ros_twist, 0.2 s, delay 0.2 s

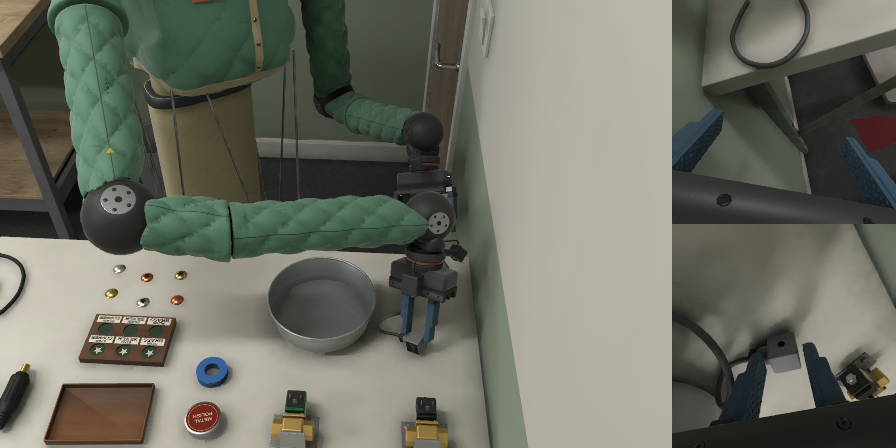R 806 65 38, 39 -29 -88, 88 39 26, 36. L 564 255 -1, 64 -35 -68, -73 -56 -39, 110. Camera 1372 -424 989, -63 36 -69, 49 87 0

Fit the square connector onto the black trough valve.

right_twist: {linear: {x: 0.000, y: 0.000, z: 0.000}, angular: {x: 0.00, y: 0.00, z: 0.00}}
right_gripper: {position: 0.000}
left_twist: {linear: {x: 0.000, y: 0.000, z: 0.000}, angular: {x: 0.00, y: 0.00, z: 0.00}}
left_gripper: {position: 0.110}
